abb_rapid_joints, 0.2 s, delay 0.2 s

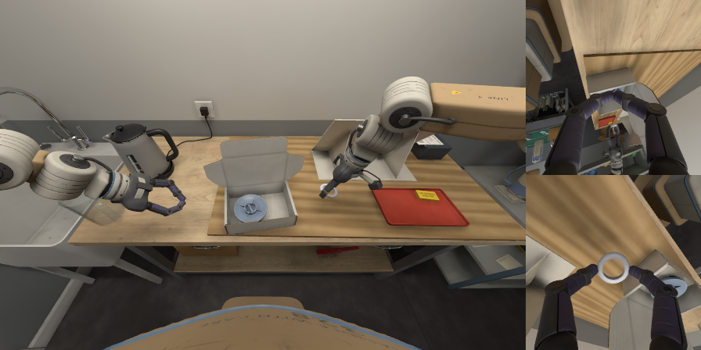R joints 99 33 -103 99 -72 2 25, 435 -213 145, 13 11 -98, -66 75 0, 44, tips 0 -30 146, 0 30 146. L joints 58 66 -54 126 -66 -5 -32, 374 235 169, 30 -51 -81, 95 16 26, 0, tips 0 7 143, 0 -5 144. Torso joints 627. Base. Head 0 48. Camera 95 1 594, 67 0 -75, 0 -100 0
T_ROB_R: MoveAbsJ [99.3,32.5,-102.9,98.9,-71.8,1.7,25.5], vmax, fine, tool0;
T_ROB_R: g_MoveTo 43.8;
T_ROB_R: Set_thumb [0.0,-30.3,145.9];
T_ROB_R: Set_index [0.0,30.1,146.4];
T_ROB_L: MoveAbsJ [57.7,65.8,-54.1,126.2,-65.9,-4.5,-31.7], vmax, fine, tool0;
T_ROB_L: g_MoveTo 0.0;
T_ROB_L: Set_thumb [0.0,7.1,143.0];
T_ROB_L: Set_index [0.0,-5.1,143.8];
Set_torso [626.7];
Set_base [0.0,0.0,0.0];
Set_head [0.1,48.1];

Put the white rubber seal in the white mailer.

T_ROB_R: MoveAbsJ [98.7,17.7,-102.3,89.2,-70.5,5.8,13.6], vmax, fine, tool0;
T_ROB_R: g_MoveTo 41.8;
T_ROB_R: Set_thumb [0.0,-29.5,145.6];
T_ROB_R: Set_index [0.0,28.5,146.8];
T_ROB_L: MoveAbsJ [57.6,65.9,-54.0,126.2,-65.8,-4.5,-31.7], vmax, fine, tool0;
T_ROB_L: Set_thumb [0.0,4.5,141.6];
T_ROB_L: Set_index [0.0,-1.0,141.5];
Set_head [0.2,48.0];
